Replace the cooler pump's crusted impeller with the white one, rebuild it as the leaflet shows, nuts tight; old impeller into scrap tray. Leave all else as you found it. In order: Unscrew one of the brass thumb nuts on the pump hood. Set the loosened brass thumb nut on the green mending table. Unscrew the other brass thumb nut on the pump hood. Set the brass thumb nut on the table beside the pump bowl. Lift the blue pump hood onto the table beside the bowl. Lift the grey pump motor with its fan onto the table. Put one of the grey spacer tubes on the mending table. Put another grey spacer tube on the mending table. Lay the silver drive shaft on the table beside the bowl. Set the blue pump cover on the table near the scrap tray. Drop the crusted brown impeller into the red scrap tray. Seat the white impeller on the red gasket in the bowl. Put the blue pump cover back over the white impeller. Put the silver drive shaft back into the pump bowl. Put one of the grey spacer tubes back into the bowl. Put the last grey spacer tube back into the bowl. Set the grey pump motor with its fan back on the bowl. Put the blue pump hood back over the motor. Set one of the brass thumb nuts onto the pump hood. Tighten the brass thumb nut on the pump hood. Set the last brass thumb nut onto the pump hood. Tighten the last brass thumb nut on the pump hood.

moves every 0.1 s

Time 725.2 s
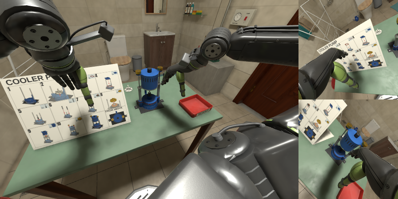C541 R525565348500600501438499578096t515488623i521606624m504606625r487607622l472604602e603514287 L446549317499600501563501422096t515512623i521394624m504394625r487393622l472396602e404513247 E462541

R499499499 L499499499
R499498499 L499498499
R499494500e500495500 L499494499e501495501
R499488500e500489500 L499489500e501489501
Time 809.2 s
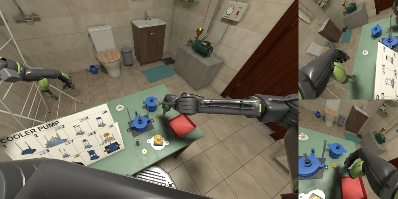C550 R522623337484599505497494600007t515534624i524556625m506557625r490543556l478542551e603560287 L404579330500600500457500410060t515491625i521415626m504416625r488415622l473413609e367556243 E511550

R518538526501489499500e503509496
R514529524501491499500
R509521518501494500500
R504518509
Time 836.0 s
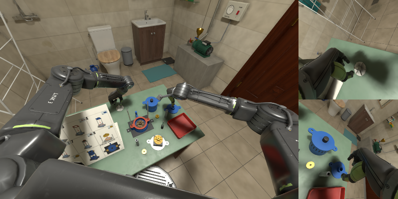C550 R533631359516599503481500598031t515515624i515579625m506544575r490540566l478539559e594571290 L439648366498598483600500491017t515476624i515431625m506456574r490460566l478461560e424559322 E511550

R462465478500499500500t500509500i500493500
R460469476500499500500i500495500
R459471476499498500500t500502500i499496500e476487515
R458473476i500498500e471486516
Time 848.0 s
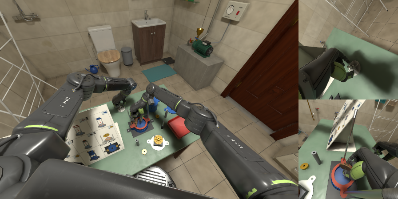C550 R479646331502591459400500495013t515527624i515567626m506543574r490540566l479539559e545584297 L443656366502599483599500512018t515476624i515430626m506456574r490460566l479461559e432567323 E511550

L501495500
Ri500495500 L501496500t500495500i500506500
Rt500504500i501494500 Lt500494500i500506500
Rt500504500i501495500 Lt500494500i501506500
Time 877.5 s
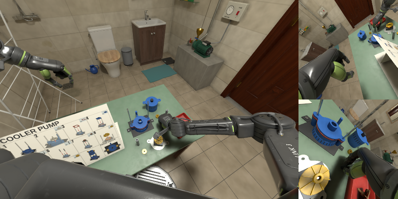C550 R521656327511599508458497591009t515534624i524557625m506558625r490540561l479539555e597578287 L398580344500600501418500443017t515476624i515430625m507457574r490459567l479461560e368553261 E511550

R501497499r500500497l500500498
R500495499l500500498
R499489499r500501497l500500498
R496482497e500489505
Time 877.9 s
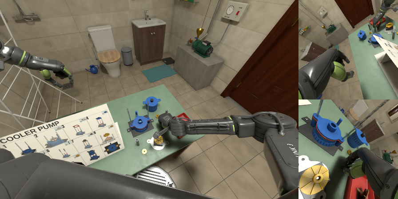C550 R521654326511599508458497591009t515533624i524556625m506558625r491540558l479540553e597577287 L398580344500600501418500443017t515476624i515430625m507457574r490459567l479461560e368553261 E511550

R489473492e495486509
R479468486r499501499l500501499e488487513
R470467482
R463470481
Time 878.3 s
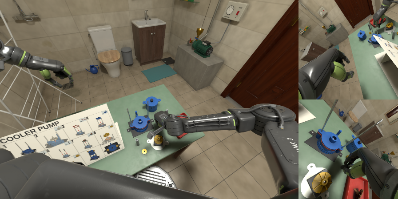C550 R512641322510599508458497591009t515533624i524556625m506558625r490541557l479541552e592572292 L398580344500600501418500443017t515476624i515430625m507457574r490459567l479461560e368553261 E511550

R459477483r500501499l500501499
R456481488e456499519
R459487498r500502499e458498516
R464491509e463498512
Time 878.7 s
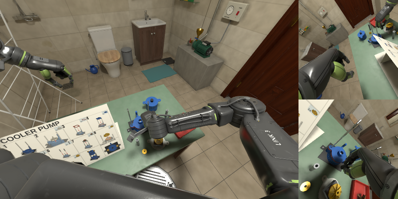C550 R494633318510599508458497591009t515533624i524556625m506558625r490542556l478542551e576572299 L398580344500600501418500443017t515476624i515430625m507457574r490459567l479461560e368553262 E511550

R472494521
R481496528t501512496i498494498m500494497
R489498527500500501500t501513496i498493498m500493497
R496501520t501515495m500492496
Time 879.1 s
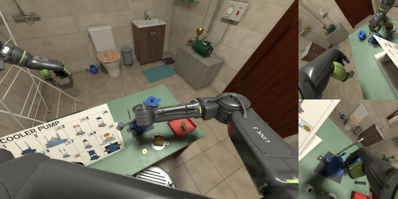C550 R485632328511599507458498591009t515534624i524557625m506558625r490543556l478542551e567571301 L398580344500600501418500443017t515476624i515430625m507457574r490459567l479461560e368553261 E511550

R500505511t501516494i498492497
R501509502t501511497i499495498m500494497
R501507499t501510497
hold
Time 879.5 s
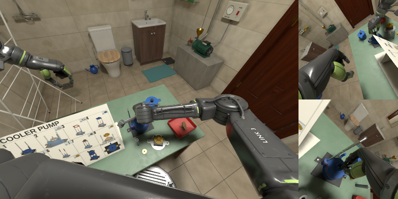C550 R485635331510599507458498591009t515533624i524556625m506558625r490543556l478542551e567573301 L398580344500600501418500443017t515476624i515430625m507457574r490459567l479461560e368553261 E511550

hold
hold
R499502499499500500500
R497505499498500500500
R497507499
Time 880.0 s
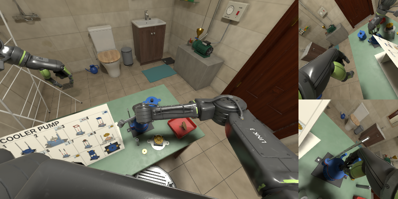C550 R484636331510599506458499591009t515533624i524556625m506558625r490543556l478542551e566574301 L398580344500600501418500443017t515476624i515430625m507457574r490459567l479461560e368553261 E511550

R499508499e495501500
R501508499
R501508499500500500500
R501509499
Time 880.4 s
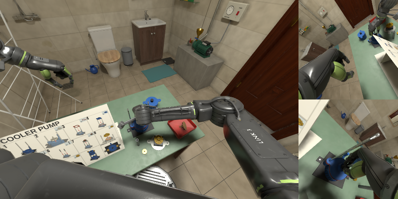C550 R484641331510599505458499591009t515533624i524556625m506558625r490543556l478542551e565575301 L398580344500600501418500443017t515476624i515430625m507457574r490459567l479461560e368553261 E511550

R501508499
R501505499
hold
Rt501512496
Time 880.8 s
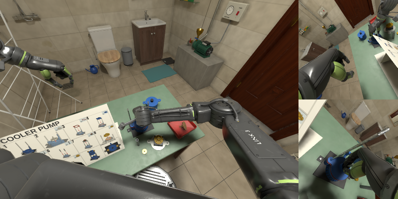C550 R484643331511599505458499591009t515533624i524556625m506558625r490543556l478542551e564577300 L398580344500600501418500443017t515476624i515430625m507457574r490459567l479461560e368553261 E511550

Rt500511497
Rt500508498i499496499m500496499
Rt500503499i500499499m500499499
R501499499t500499500i500501500m500501500
Rt500497500i500503500m500503500
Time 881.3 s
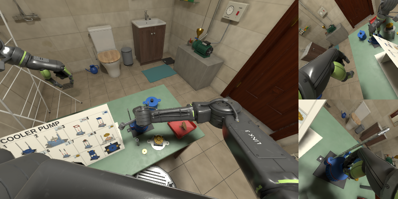C550 R484643331511599505458499591011t515532624i524557625m507559625r490543556l478542551e564577300 L398580344500600501418500443017t515476624i515430625m507457574r490459567l479461560e368553261 E511550

R501498499t500495500i500505500m500505500
Rt500486500i501517500m500515500r500498504l500499504
R500496499t500490500i500514500m500512500r500499503l500499503
R500489499t500494500r500498507l501498506
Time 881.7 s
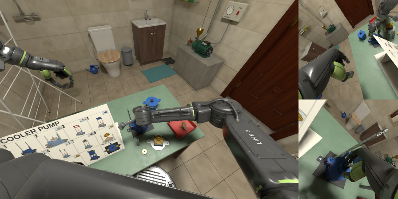C550 R484642331511599505458499591037t515520624i524572625m507572625r490542559l478541554e564577300 L398580344500600501418500443017t515476624i515430625m507457574r490459567l479461560e368553261 E511550

R501480499i499502500r500499504l500500503
R501472499r500500504l500500503
R501467499r500500502l500500502e499480506
R501466498r500500502
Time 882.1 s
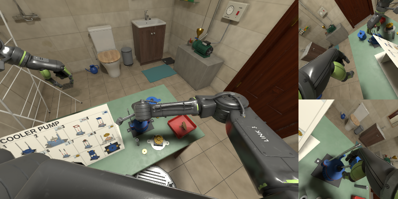C550 R484630331510599506458499591037t515520624i524573625m507573625r490541564l478540558e565570302 L398580344500600501418500443017t515476624i515430625m507457574r490459567l479461560e368553261 E511550

R500469499r500500502
R498474501r500500502l501500501
R494478505r500499501
R490474511500500502500r500499501
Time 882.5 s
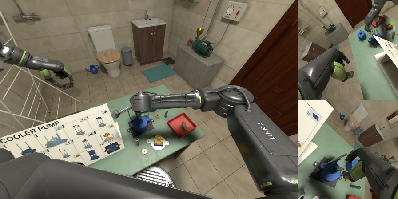C550 R482619333510599505458499591037t515520624i524573625m507573625r490540566l479540559e565564303 L398580344500600501418500443017t515476624i515430625m507457574r490459567l479461560e368553261 E511550

R487466516500500503500l500499501
R491459516500500503500e494478503
R500456514500500503500e500476502 Le500500501
R512461510500500503500e512480500
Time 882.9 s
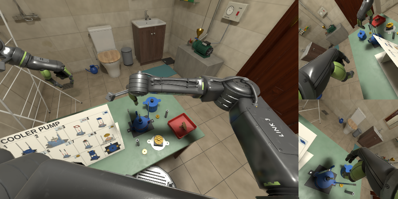C550 R479602340506600505458498591037t515520624i524573625m507573625r490540566l479539560e563556304 L398580344500600501418500443017t515476624i515430625m507457574r490459567l479461560e369553261 E511550

R524470504500500503500
R535479500
R544491498500500503500
R549504498500499503500
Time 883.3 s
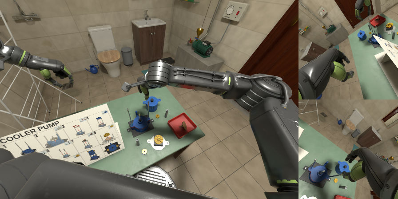C550 R495595341501600506458495591037t515520624i524573625m507573625r490540566l479539560e578553302 L398580344500600501418500443017t515476624i515430625m507457574r490459567l479461560e368554261 E511550

R550515498500499503500e547513480
R546523499500500503500e542515478
R543529501e537517477
R539534504500500501500e530518478
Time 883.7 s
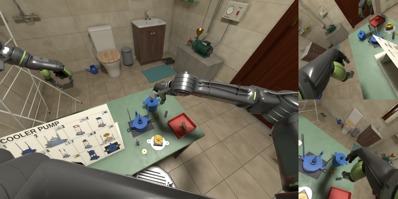C550 R514607341498600506458494591037t515520624i524573625m507573625r490540566l479539560e597560292 L398580344500600501418500443017t515476624i515430625m507457574r490459567l479461560e368554261 E511550

R536537506500500501500
R532540508
R528541509
R522540510
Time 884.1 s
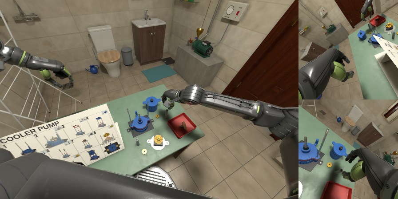C550 R527624345497600505458494591037t515520624i524573625m507573625r490540566l479539560e605568284 L398580344500600501418500443017t515476624i515430625m507457574r490459567l479461560e368554261 E511550

R517536509
R509528505e499511497
R504519501
R501509500
